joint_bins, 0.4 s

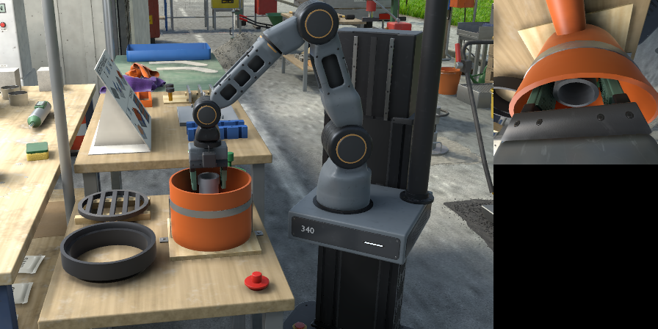R joints 58 10 125 1 45 -95, 248 -300 128, 1 0 -100, -60 80 0, 63. Torso joints 384. Base. Camera 1423 443 668, -83 -45 -33, -47 88 0

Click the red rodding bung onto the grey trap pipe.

128 124 125 127 137 128 178 128 128 128 128
